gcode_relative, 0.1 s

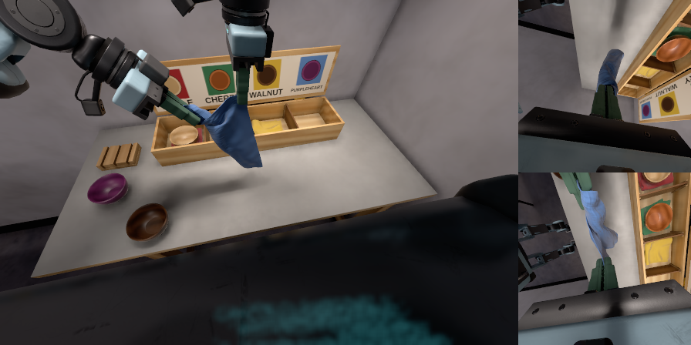R 475 -46 349, 0 11 -99, 100 0 0, 2. L 468 61 318, -1 -61 -80, 100 -1 -1, 2. Base. Head -12 55. Camera 146 -15 551, 56 -11 -82, -20 -98 0

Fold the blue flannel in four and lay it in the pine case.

T1 G91 G1 X-2.1 Y2.8 Z8.5 A-0.9 B0.4 C0.1 S0.0
T2 G91 G1 X-0.7 Y-2.2 Z-0.8 A-2.9 B-0.4 C-0.1 S0.0
